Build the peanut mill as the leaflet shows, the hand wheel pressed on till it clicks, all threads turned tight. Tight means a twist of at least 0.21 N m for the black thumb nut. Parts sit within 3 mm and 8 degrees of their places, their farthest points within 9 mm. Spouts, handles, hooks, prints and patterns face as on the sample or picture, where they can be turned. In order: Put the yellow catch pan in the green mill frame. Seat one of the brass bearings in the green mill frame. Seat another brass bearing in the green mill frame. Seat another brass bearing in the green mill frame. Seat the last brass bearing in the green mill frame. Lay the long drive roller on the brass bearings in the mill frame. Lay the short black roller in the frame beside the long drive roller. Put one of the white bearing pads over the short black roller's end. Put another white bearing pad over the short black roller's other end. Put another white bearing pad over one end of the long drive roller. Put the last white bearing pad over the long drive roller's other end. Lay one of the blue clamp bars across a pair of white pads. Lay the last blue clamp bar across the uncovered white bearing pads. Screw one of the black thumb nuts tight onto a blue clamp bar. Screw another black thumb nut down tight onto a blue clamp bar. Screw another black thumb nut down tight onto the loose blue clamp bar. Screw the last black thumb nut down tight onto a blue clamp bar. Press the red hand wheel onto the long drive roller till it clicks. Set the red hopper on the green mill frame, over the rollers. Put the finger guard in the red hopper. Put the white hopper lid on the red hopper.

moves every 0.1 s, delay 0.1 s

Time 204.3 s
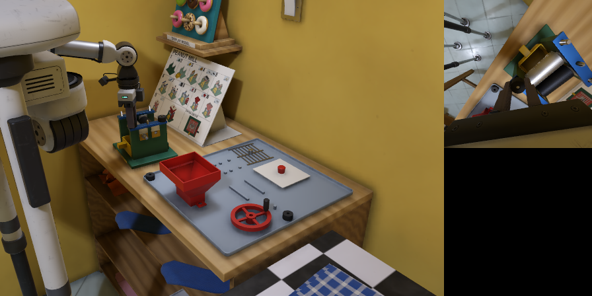C526 R429633564499600500511501599027e348559529

R500500500500558500500
R500500500500558500500
R500500500500559500500e499518505
R500500499499559500500
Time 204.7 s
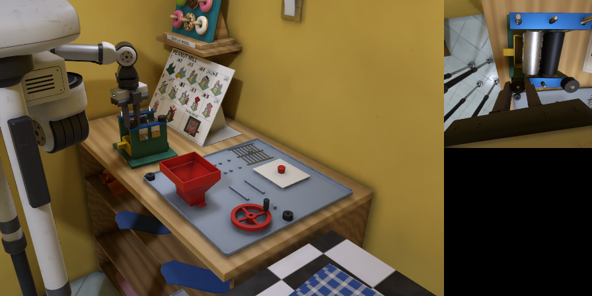C526 R429633564499600500579501562027e347566530

R500500499499558500500
R500500499500558500500
R500500499500558500500
R500500499500559501500
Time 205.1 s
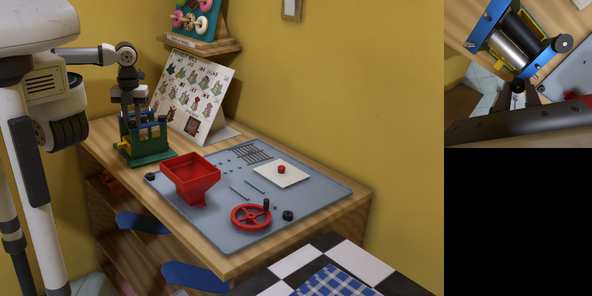C526 R430633564499600500599501484027e346572532

R499500499500559501500e499516503
R499500499499558500500
R499500500499558501500
R499500500500558501500
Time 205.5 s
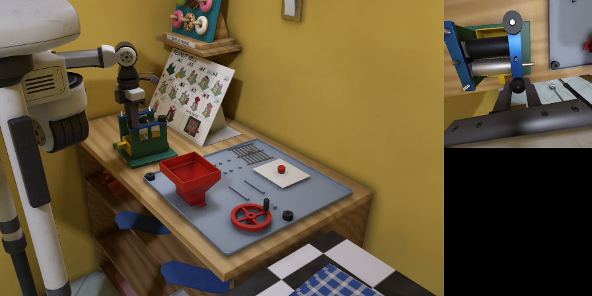C526 R430633564499600500555500417027e346579533

R499500500500558500500
R499500500500558500500
R499500500500559500500
R499500500500559500500
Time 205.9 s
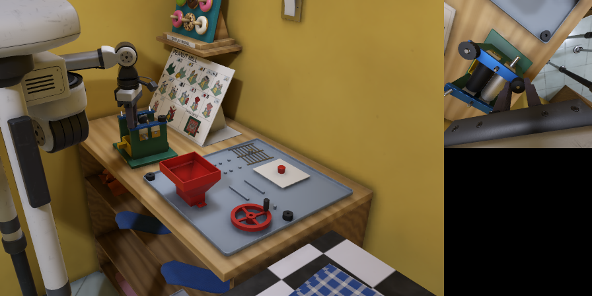C526 R430633564499600500477500403027e346583533

R499500500500558501500
R499500500500558501500
R499500501500558500500
R499500501500559500500e501499500
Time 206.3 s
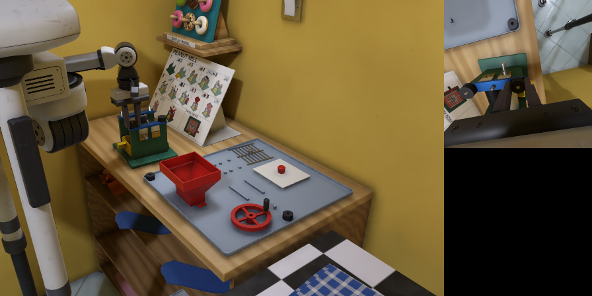C526 R430633564499600500413499451027e346586534

R500500501500558501500e500493500
R500500501500558501500
R500500501500558500510
R500500501500559500508
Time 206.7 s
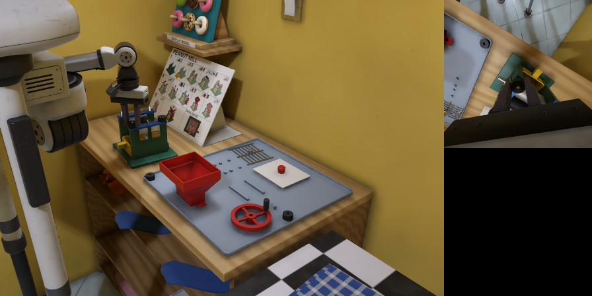C526 R429633564499600500405499530027e346586534

R500500501500555500500
R500501500500536500500
hold
hold
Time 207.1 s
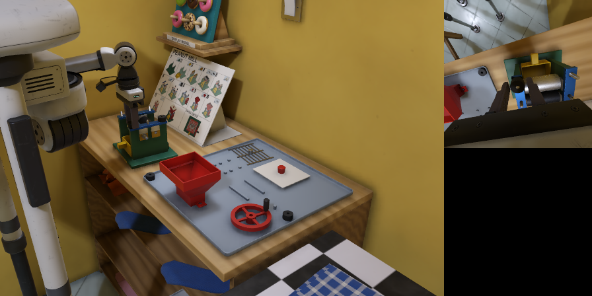C526 R429633564500600500447500585035e346588534

hold
hold
hold
R500500500500478500500
R500500500500455500500
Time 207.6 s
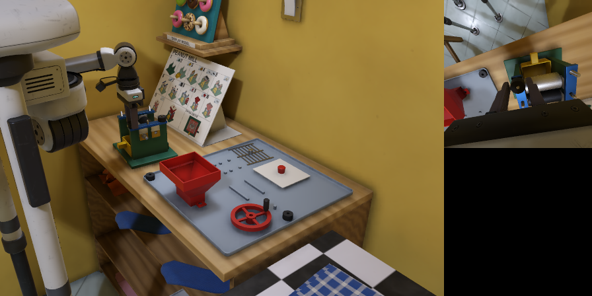C526 R429633564500600500447500585035e346588534

R500500500500442500500
R500499500500442500500
R500499500500442500500
R500500500500442500500
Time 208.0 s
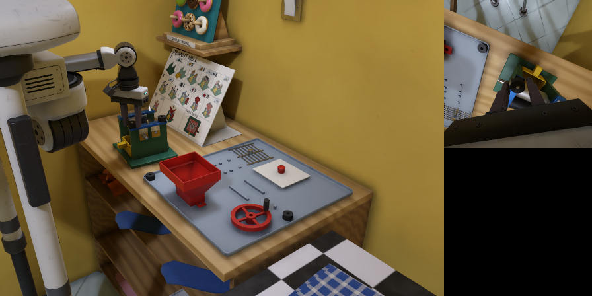C526 R429633564499600500403499522035e346585534

R500500500500441500500
R500500500500441500500
R500500500500442500500
R500500500500442500500
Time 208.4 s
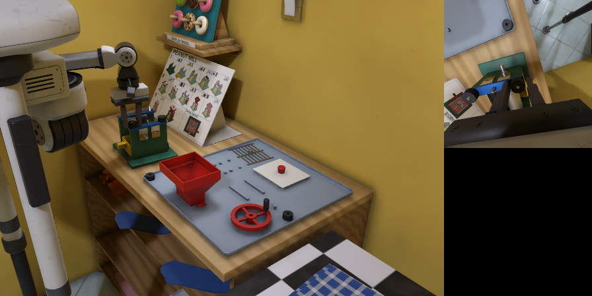C526 R429633564499600500418499443035e346581533

R500500500500442500500
R500500500500441500500
R500500500500441500500
R500500500501442500500
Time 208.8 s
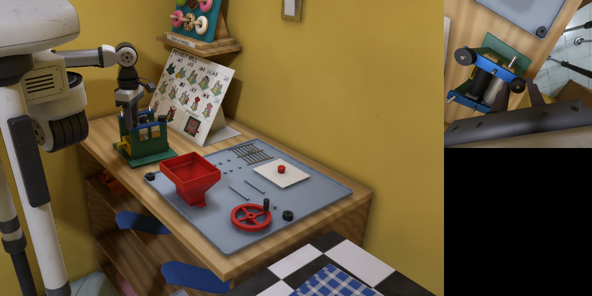C526 R429633564499600499486499401035e346576533

R500500500501442500500
R500500500500442500500
R500500500500442500500
R500500500500442500500
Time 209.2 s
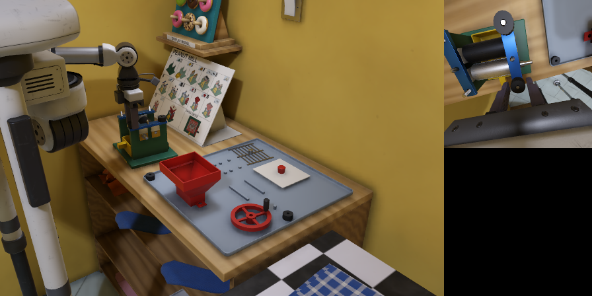C526 R429633564499600499562500422035e346570532

R500500500500441500500
R500500500500441500500
R500499500501442500500
R500499500501442500500e502490497
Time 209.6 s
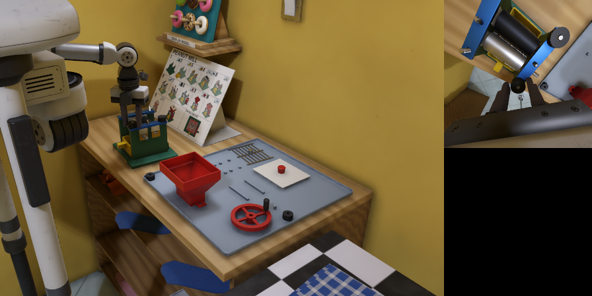C526 R429633564499600499600501493035e347564530

R500500500500442500500e499503500
R500501500500442500500
R500500500500442500500e499503500
R500499500500441500484e499505501
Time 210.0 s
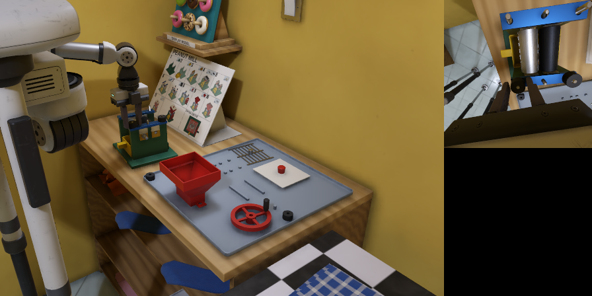C526 R429633564499600499573501568035e348562529

R500500500500441500500
R500500501500445500500
R500500500500465500500
R500500500500490500500
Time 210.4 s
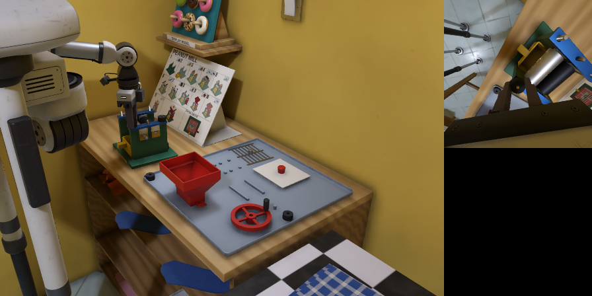C526 R429633564499600499504501600025e348560529

R500500500500520500500e498509502
R500500500500544500500
R500500500500556500500
R500500500500558500500
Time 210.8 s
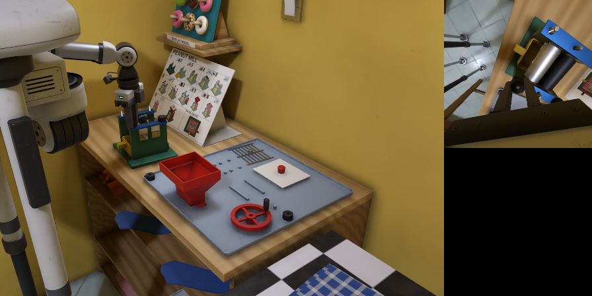C526 R429633564499600499539501592025e348562529

R500500500500558500500
R500500500500558500500
R500500500500559500500e497518504
R500500500500559500500
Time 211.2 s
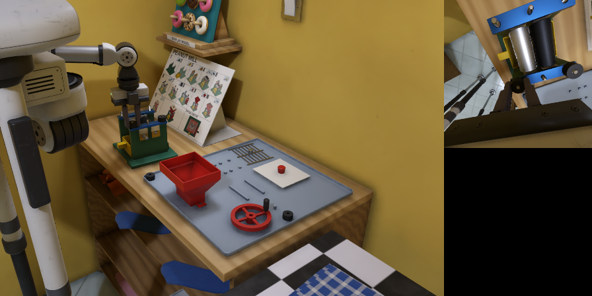C526 R429633564499600499594501535025e347568531

R500500500500558500500
R500500500499558500500
R500500500499558500500
R500500500499558500500
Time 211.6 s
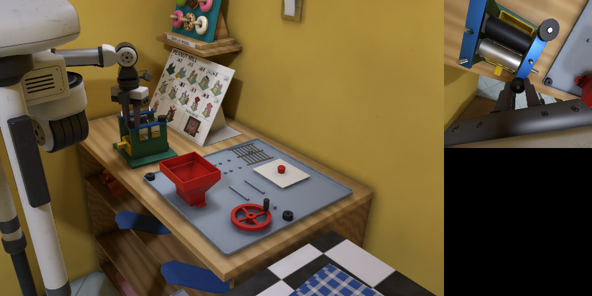C526 R430633564499600499589501455025e346574532

R499500500500558500500
R499500500500559500500e500514502
R499500500500559500500
R499500500500558500500
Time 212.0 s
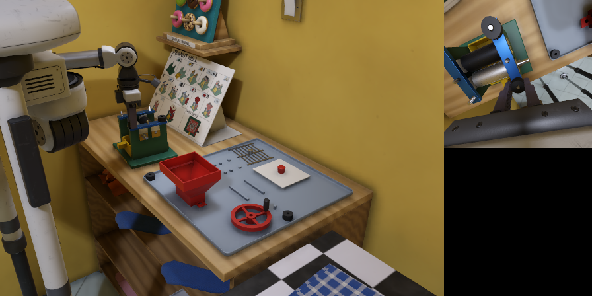C526 R430633564499600500528500404025e346579533

R499500500499558500500
R499500500499558500500
R499500500500558500500
R499500500500558501500
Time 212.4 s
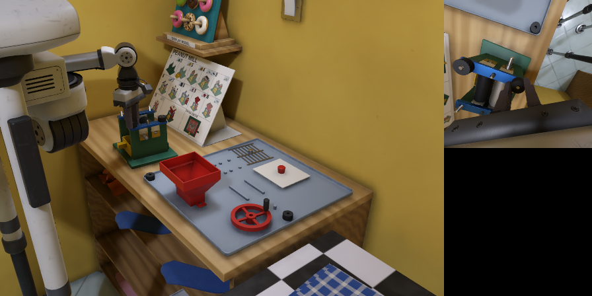C526 R430633564499600500449500414025e346583534

R499500500500559501500
R500500500500559501500e501510502
R500500500500558501500e502505502
R500500500500558501500e499490499
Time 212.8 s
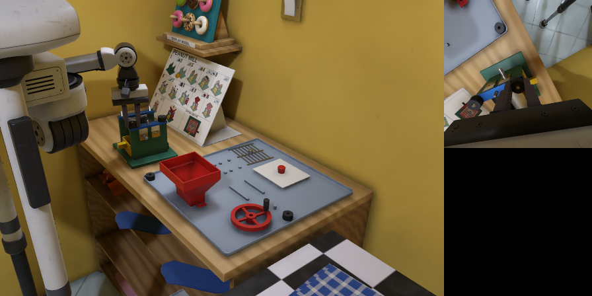C526 R429633564499600500402499479025e346587534

R500500500500559501500
R500500501500559501510
R500500500500558501500
R500500500500554500500
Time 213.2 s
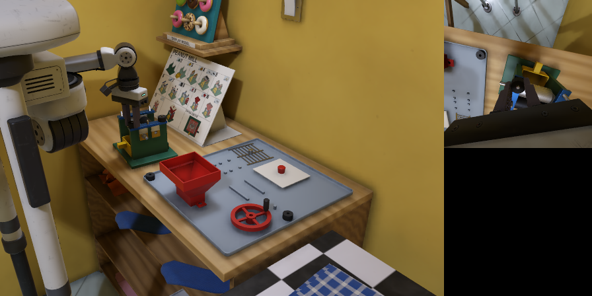C526 R429633564500600500418500557025e346586534

R500500500500536500500
R500500500500515501500
hold
hold
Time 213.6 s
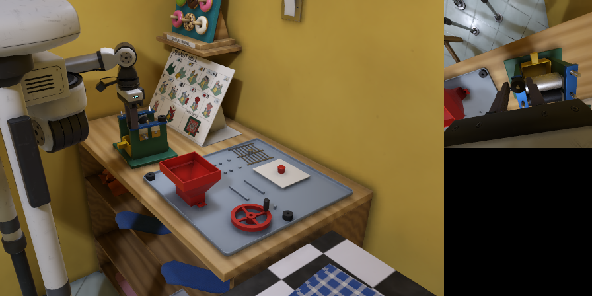C526 R429633564499600500449500586035e346588534

hold
hold
R500500500500478500500
R500500500500456500500
R500500500500445500500
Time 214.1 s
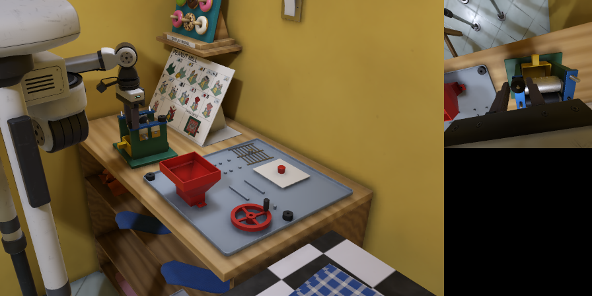C526 R429633564499600500433499574035e346587534

R500500500500444500500
R500500501501444500500
R500500501501444500500
R500500500500444500500
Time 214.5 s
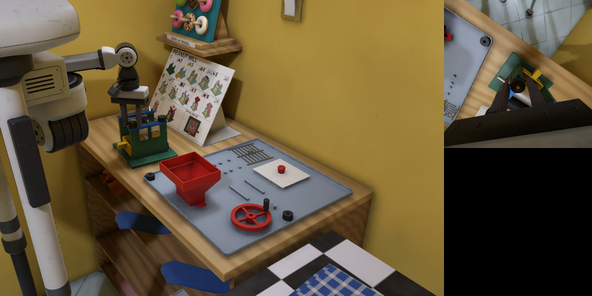C526 R429633564499600500400499505035e346584534

R500500499500444499500
R500500500500444500500
R499500500500444500500
R500500500500444500500
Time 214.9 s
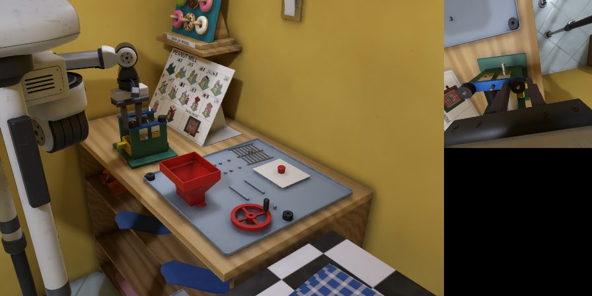C526 R429633564499600499426498433035e346580533

R500500500501444500500
R500500500501444500500
R500500500500444500500
R500500500500444500500e500491498
